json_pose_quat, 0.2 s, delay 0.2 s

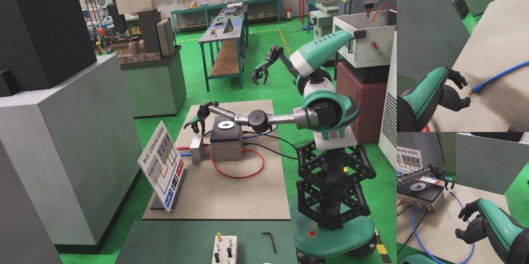R 366 -253 259, -2 49 -87, 100 4 0, 26, tips 15 26 124, 24 67 125, 6 67 125, -10 40 66, -21 39 60. L 730 -17 45, 0 0 -100, -86 50 0, 28, tips 15 -25 125, 24 -68 125, 7 -68 126, -18 -145 97, -38 -122 85. Base. Camera 232 1555 880, 27 -85 -45, -96 -23 -14
{"right": {"position": [0.366, -0.253, 0.259], "rotation": [0.184, -0.671, -0.696, -0.176], "gripper": 0.026, "thumb": [0.015, 0.026, 0.124], "index": [0.024, 0.067, 0.125], "middle": [0.006, 0.067, 0.125], "ring": [-0.010, 0.040, 0.066], "little": [-0.021, 0.039, 0.060]}, "left": {"position": [0.730, -0.017, 0.045], "rotation": [0.001, 0.498, -0.867, 0.000], "gripper": 0.028, "thumb": [0.015, -0.025, 0.125], "index": [0.024, -0.068, 0.125], "middle": [0.007, -0.068, 0.126], "ring": [-0.018, -0.145, 0.097], "little": [-0.038, -0.122, 0.085]}, "base": [0.000, 0.000, 0.000]}

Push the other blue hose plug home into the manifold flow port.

{"right": {"thumb": [0.016, 0.026, 0.124], "index": [0.025, 0.067, 0.125]}, "left": {"position": [0.725, -0.026, 0.040], "rotation": [0.000, 0.494, -0.870, 0.000], "thumb": [0.015, -0.026, 0.125], "middle": [0.007, -0.067, 0.126], "ring": [-0.018, -0.144, 0.097], "little": [-0.038, -0.123, 0.086]}}
